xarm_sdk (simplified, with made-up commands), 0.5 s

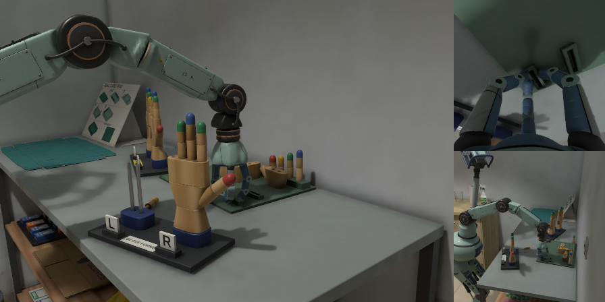R 627 -101 24, 0 -1 -100, 44 -90 1, 10, tips 0 -9 147, 19 15 147, -6 0 140. Base. Camera 24 -882 372, 59 78 -22, 79 -61 -3
arm.set_servo_cartesian([626.9, -100.6, 24.0, 179.5, -0.1, 26.3])
arm.set_gripper_position(59)
arm.move_thumb(0.0, -8.8, 146.5)
arm.move_index(19.1, 14.9, 146.8)
arm.move_middle(-5.8, -0.1, 139.8)
base.move(0.0, 0.0, 0.0)

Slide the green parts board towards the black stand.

arm.set_servo_cartesian([613.8, -111.3, 24.0, 179.6, 0.0, 26.0])
arm.set_gripper_position(112)
arm.move_thumb(0.0, 18.2, 127.6)
arm.move_index(-15.3, -8.7, 121.0)
arm.move_middle(14.0, -7.6, 124.7)
base.move(-0.1, 0.0, 0.0)
